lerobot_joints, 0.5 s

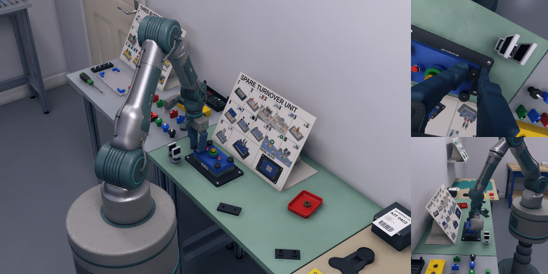R joints -18 37 115 1 29 23, 493 151 926, -1 1 -100, 11 99 1, 23. Torso joints 260. Base. Camera -745 -1081 2218, 59 56 -58, 68 -74 -2
{"j1.pos": -17.8, "j2.pos": 36.8, "j3.pos": 115.0, "j4.pos": 1.4, "j5.pos": 28.6, "j6.pos": 22.9, "grip.pos": 26, "t1.pos": 259.9, "forward.pos": 0.0, "left.pos": 0.0, "turn_left.pos": 0.0}

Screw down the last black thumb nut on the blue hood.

{"j1.pos": -16.8, "j2.pos": 37.3, "j3.pos": 114.1, "j4.pos": 0.1, "j5.pos": 28.7, "j6.pos": 91.3, "grip.pos": 0, "t1.pos": 259.9, "forward.pos": 0.0, "left.pos": -0.1, "turn_left.pos": 0.0}
